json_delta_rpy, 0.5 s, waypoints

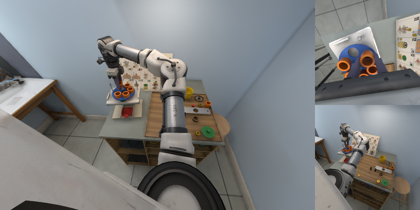R 637 474 999, 0 1 -100, 94 35 0, 38. Base. Camera 242 33 1400, 61 28 -74, 41 -91 0

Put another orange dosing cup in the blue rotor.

{"arm": {"position": {"x": 0.3, "y": -0.2, "z": -13.0}, "grip": 0.25}}
